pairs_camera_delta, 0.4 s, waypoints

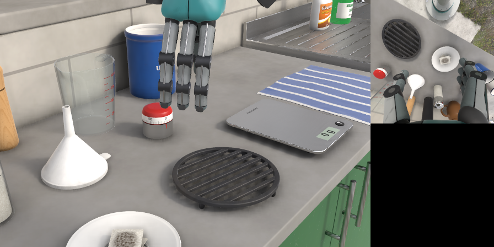R 9 -53 508, -2 89 45, -20 44 -88, 93, tips 0 -53 124, 19 55 124, 0 55 124, -19 55 124. Camera 404, -1 -90 -43

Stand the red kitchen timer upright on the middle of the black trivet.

position x=-29 y=-41 z=+160 rotation rx=+2.1 ry=+19.5 rz=+12.9 grip=+7 thumb thumb_x=+0 thumb_y=-5 thumb_z=-2 index index_x=+0 index_y=+2 index_z=-1 middle middle_x=+0 middle_y=+2 middle_z=-1 ring ring_x=+0 ring_y=+2 ring_z=-1
